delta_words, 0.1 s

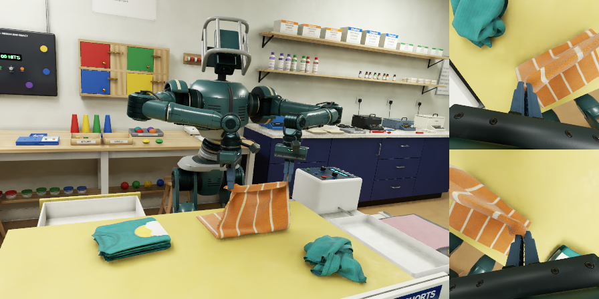R 52 365 1022, 9 100 -3, -27 0 -96, 4. L 262 361 1131, -1 99 -10, -96 2 29, 3. Base. Camera 1368, 2 23 97, 100 -8 0

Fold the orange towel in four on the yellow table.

R right 15 up 1 near 28 tipnear 1 cw 4 tipright 2 close 3 L right 15 up 1 near 28 tipnear 2 ccw 4 close 2 B500500500
